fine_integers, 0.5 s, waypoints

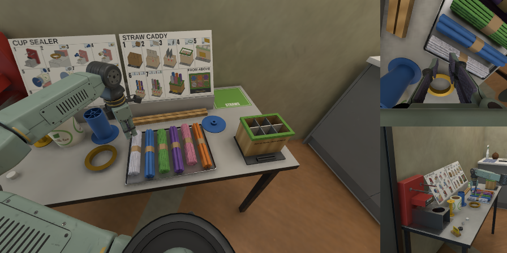R 692 158 92, 0 0 -100, -87 -49 0, 24. Base. Camera 236 -14 551, 69 -12 -72, -17 -98 0
69212,15839,9229,27111,-15845,78,2395,0,0,0

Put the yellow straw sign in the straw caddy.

66968,28846,9257,28402,-13460,14,2393,-5,34,1
